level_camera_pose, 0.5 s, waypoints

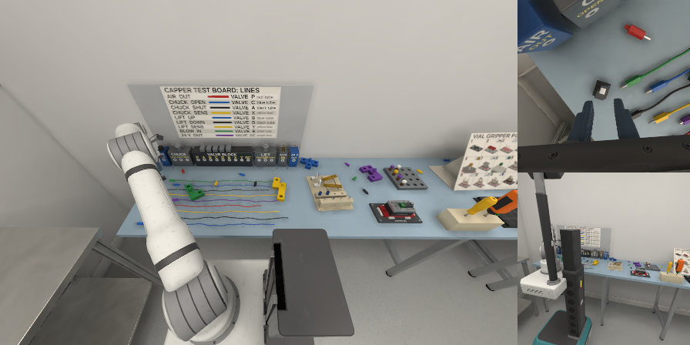R -544 648 663, 1 100 0, 90 -1 -44, 26. Base. Head -90 46. Camera 738, 0 72 70, 100 0 0
R364662416501600500590499456026 B500500500 E500500

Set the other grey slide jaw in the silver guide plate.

R364672417501600500566500425026 E501500
